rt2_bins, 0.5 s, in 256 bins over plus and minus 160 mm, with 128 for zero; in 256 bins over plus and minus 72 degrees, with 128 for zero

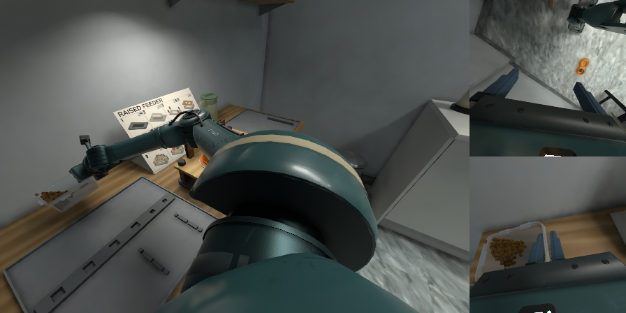R 705 -368 113, 80 -12 -59, -19 -98 -5, 12. L 242 410 275, 1 0 -100, -98 -18 -1, 110. Base. Head -73 37. Camera 55 -83 538, 24 -76 -60, -95 -30 0

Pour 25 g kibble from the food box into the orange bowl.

0 170 167 89 134 124 118 254 128 128 128 128 128 128 0 128 128 128 128 128
